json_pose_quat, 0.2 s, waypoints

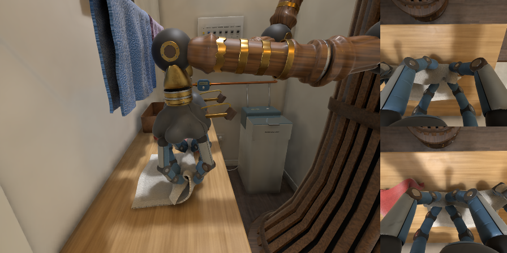R 555 88 923, -7 0 -100, 71 71 -5, 20, tips 0 -21 177, 19 0 176, 0 19 175, -19 0 176. L 554 232 923, -7 0 -100, -71 70 5, 46, tips 0 31 177, 35 4 180, -6 -35 179, -26 0 176. Base. Camera 534 632 1202, 3 -93 -36, -100 -2 -3
{"right": {"position": [0.555, 0.088, 0.923], "rotation": [0.034, -0.382, -0.923, 0.014], "gripper": 0.020, "thumb": [0.000, -0.021, 0.177], "index": [0.019, 0.000, 0.176], "middle": [0.000, 0.019, 0.175], "ring": [-0.019, 0.000, 0.176]}, "left": {"position": [0.554, 0.232, 0.923], "rotation": [0.033, 0.385, -0.922, -0.012], "gripper": 0.046, "thumb": [0.000, 0.031, 0.177], "index": [0.035, 0.004, 0.180], "middle": [-0.006, -0.035, 0.179], "ring": [-0.026, 0.000, 0.176]}, "base": [0.000, 0.000, 0.000]}

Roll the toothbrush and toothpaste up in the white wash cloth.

{"right": {"position": [0.549, 0.088, 0.929], "rotation": [0.054, -0.382, -0.922, 0.023], "gripper": 0.019, "thumb": [0.000, -0.022, 0.177], "index": [0.017, 0.000, 0.175], "middle": [0.000, 0.018, 0.175]}, "left": {"position": [0.548, 0.232, 0.929], "rotation": [0.054, 0.380, -0.923, -0.020], "gripper": 0.032, "thumb": [0.000, 0.030, 0.177], "index": [0.025, 0.000, 0.176], "middle": [0.000, -0.026, 0.176]}}
